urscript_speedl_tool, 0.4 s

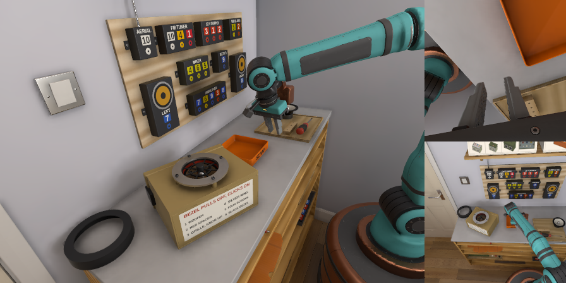R 193 360 746, 26 95 19, -67 4 74, 26. Camera 1301, -5 46 89, 99 10 0

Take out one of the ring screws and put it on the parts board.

speedl(in_tool([0.220, -0.023, -0.117, 0.03, 0.29, 0.26]), a=5)
rq_move(208)
